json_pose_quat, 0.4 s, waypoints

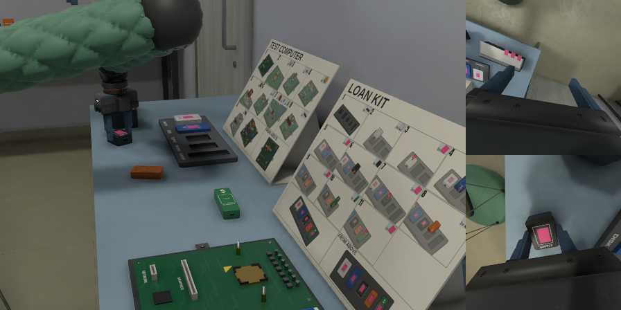R 567 79 23, 0 0 -100, 95 31 0, 48. L 532 519 358, 0 0 -100, 0 100 0, 110. Camera 323 -1234 466, 38 85 -36, 91 -41 0
{"right": {"position": [0.567, 0.079, 0.023], "rotation": [0.002, 0.588, 0.809, -0.001], "gripper": 0.048}, "left": {"position": [0.532, 0.519, 0.358], "rotation": [0.001, 0.000, -1.000, 0.001], "gripper": 0.110}}

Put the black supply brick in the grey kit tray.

{"right": {"position": [0.572, 0.077, 0.063], "rotation": [0.001, 0.616, 0.788, 0.003], "gripper": 0.038}, "left": {"rotation": [0.001, 0.000, -1.000, 0.000]}}
